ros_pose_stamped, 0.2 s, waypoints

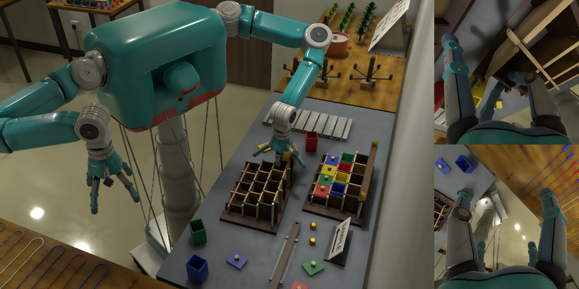R 328 -384 330, -1 -1 -100, -91 -41 1, 126, tips 0 -73 123, 72 0 123, 0 72 123, -72 0 123. L 363 217 84, -3 1 -100, 47 -88 -2, 12, tips 0 12 123, 90 0 114, 0 -13 123, -92 0 112. Base. Camera 1079 -621 1045, -62 48 -62, 65 76 -5
right_pose: {position: {x: 0.3278, y: -0.3838, z: 0.3299}, orientation: {x: 0.841, y: -0.541, z: -0.002, w: 0.007}}
right_gripper: {position: 0.1261}
right_thumb: {thumb_x: 0.0000, thumb_y: -0.0726, thumb_z: 0.1232}
right_index: {index_x: 0.0724, index_y: 0.0000, index_z: 0.1233}
right_middle: {middle_x: 0.0000, middle_y: 0.0725, middle_z: 0.1232}
right_ring: {ring_x: -0.0724, ring_y: 0.0000, ring_z: 0.1233}
left_pose: {position: {x: 0.3625, y: 0.2170, z: 0.0838}, orientation: {x: -0.969, y: -0.245, z: 0.013, w: 0.007}}
left_gripper: {position: 0.0121}
left_thumb: {thumb_x: 0.0000, thumb_y: 0.0123, thumb_z: 0.1228}
left_index: {index_x: 0.0895, index_y: 0.0000, index_z: 0.1143}
left_middle: {middle_x: 0.0000, middle_y: -0.0132, middle_z: 0.1230}
left_ring: {ring_x: -0.0917, ring_y: 0.0000, ring_z: 0.1124}
base: {forward: 0.0000, left: 0.0000, turn_left: 0.000}

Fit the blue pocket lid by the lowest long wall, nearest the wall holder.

right_pose: {position: {x: 0.3276, y: -0.3837, z: 0.3299}, orientation: {x: 0.841, y: -0.541, z: -0.002, w: 0.007}}
right_thumb: {thumb_x: 0.0000, thumb_y: -0.0725, thumb_z: 0.1232}
right_index: {index_x: 0.0723, index_y: 0.0000, index_z: 0.1233}
right_middle: {middle_x: 0.0000, middle_y: 0.0723, middle_z: 0.1233}
right_ring: {ring_x: -0.0723, ring_y: 0.0000, ring_z: 0.1233}
left_pose: {position: {x: 0.3624, y: 0.2169, z: 0.0847}, orientation: {x: -0.969, y: -0.245, z: 0.013, w: 0.007}}
left_gripper: {position: 0.0125}
left_thumb: {thumb_x: 0.0000, thumb_y: 0.0135, thumb_z: 0.1229}
left_index: {index_x: 0.0952, index_y: 0.0000, index_z: 0.1097}
left_middle: {middle_x: 0.0000, middle_y: -0.0133, middle_z: 0.1235}
left_ring: {ring_x: -0.0956, ring_y: 0.0000, ring_z: 0.1089}
